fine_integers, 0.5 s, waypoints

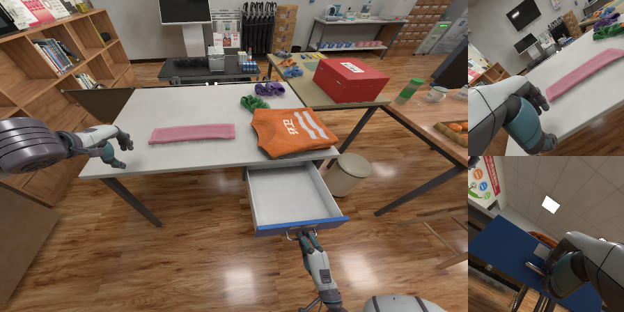R 369 -297 652, 87 0 -49, 49 -1 87, 0, tips 20 48 151, 30 63 152, 5 61 152. L 623 338 942, 17 0 -99, -99 0 -17, 53, tips 22 -21 153, 30 -94 155, 6 -94 154. Base. Head -6 49. Camera 226 -8 1350, 66 -6 -75, -10 -100 0
36921,-29718,65187,15838,15660,9275,0,2001,4824,15145,3049,6326,15244,544,6108,15236,62260,33843,94211,-21303,21380,-1802,5256,2156,-2143,15314,2987,-9434,15458,592,-9444,15421,0,0,0,-983,8512

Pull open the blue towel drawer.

36564,-29552,65459,15876,15704,9244,648,2021,4084,15188,3038,7289,15339,514,7202,15319,62216,33882,94235,-21302,21379,-1812,5245,2183,-2111,15327,2954,-9498,15408,596,-9448,15416,-11,2,-2,-989,8523
